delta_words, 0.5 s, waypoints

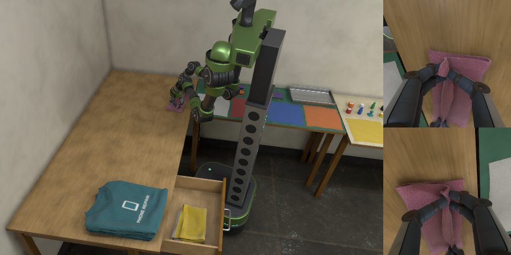R 14 1324 1960, 6 100 -7, 96 -7 -29, 1, tips 0 -8 141, 12 10 144, -12 9 144. L -42 1324 1776, 8 100 3, -95 6 30, 0, tips 0 6 142, 12 -10 145, -12 -8 145. Base. Camera 2113, 3 65 76, 100 -5 0

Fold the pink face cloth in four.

R right 2 down 2 near 1 tipright 1 close 1t500512495i500489496m500489496 L left 7 down 2 away 1 tipright 2t500501500i500502499m500501499
